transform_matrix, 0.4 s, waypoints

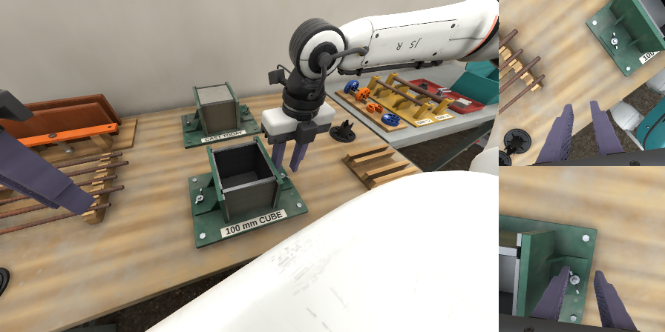R 327 -253 844, 0 0 -100, -20 -98 0, 40. L 347 112 984, 0 0 -100, -67 -74 0, 28. Base. Head -30 50. Camera 137 -38 1177, 56 -32 -77, -50 -87 0
right matrix: 0.979 -0.204 -0.003 0.327 -0.204 -0.979 0.001 -0.253 -0.004 0.000 -1.000 0.844; gripper: 0.040
left matrix: 0.740 -0.672 0.000 0.347 -0.672 -0.740 -0.001 0.112 0.000 0.001 -1.000 0.984; gripper: 0.028
base: 0.000 0.000 0.000
head: -0.524 0.871

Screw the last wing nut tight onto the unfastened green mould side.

right matrix: 0.979 -0.206 0.002 0.319 -0.206 -0.979 0.002 -0.242 0.001 -0.002 -1.000 0.836
left matrix: 0.740 -0.672 -0.001 0.347 -0.672 -0.740 -0.001 0.112 0.000 0.001 -1.000 0.984
